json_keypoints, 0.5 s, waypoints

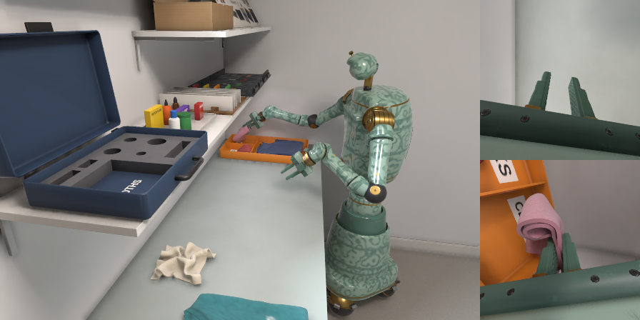R 711 -493 944, 83 -12 -55, 55 -6 84, 9. L 468 230 925, 74 -14 -65, -64 12 -76, 29. Base. Camera 575 1712 1606, 7 -92 -38, -100 -8 0
{"right": {"points": [611.7, -478.2, 1010.0, 702.9, -492.0, 931.8, 718.9, -493.8, 956.3]}, "left": {"points": [378.9, 246.8, 1003.5, 452.6, 233.0, 906.7, 484.0, 227.1, 943.8]}, "base": [0.0, 0.0, 0.000]}

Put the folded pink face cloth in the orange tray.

{"right": {"points": [634.3, -491.3, 968.6, 731.6, -510.9, 900.0, 744.0, -502.3, 919.6]}, "left": {"points": [378.9, 246.9, 1003.5, 452.6, 233.1, 906.7, 483.9, 227.2, 943.8]}, "base": [0.1, -0.1, 0.000]}
